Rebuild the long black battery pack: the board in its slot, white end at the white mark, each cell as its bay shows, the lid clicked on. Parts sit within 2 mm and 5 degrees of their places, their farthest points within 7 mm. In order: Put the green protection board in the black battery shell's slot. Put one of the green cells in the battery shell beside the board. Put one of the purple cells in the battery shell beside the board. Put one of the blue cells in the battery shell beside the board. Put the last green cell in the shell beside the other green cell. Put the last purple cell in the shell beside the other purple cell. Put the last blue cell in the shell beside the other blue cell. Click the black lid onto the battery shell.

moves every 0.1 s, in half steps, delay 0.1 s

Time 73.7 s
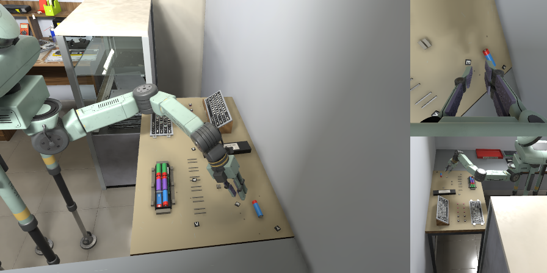C538 R541668390547588494585453478026e454626462

R560518479486438515500
R552520484490446514500
R537518487497460512500
R521514491504474509500
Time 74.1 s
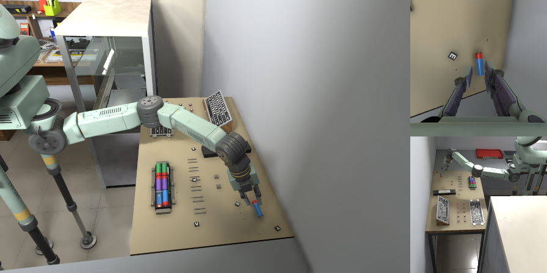C538 R552672386538593503591462515026e461627442

R509506496505488505500
hold
hold
hold
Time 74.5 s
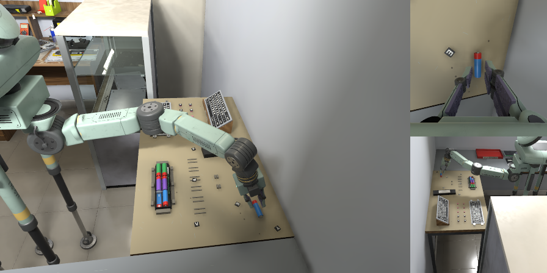C538 R553672386535593507591464520026e461627437

R502508499
R504516499500498500500
R508526500
R510530503
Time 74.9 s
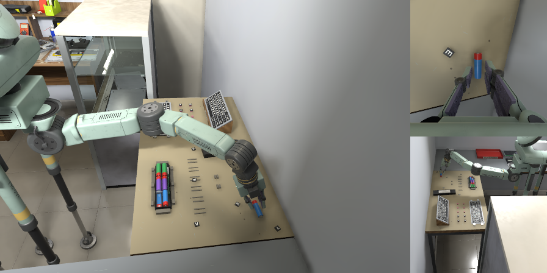C538 R554675386535593508591464520026e462629436

R510528503
R508520502
R506512502
hold
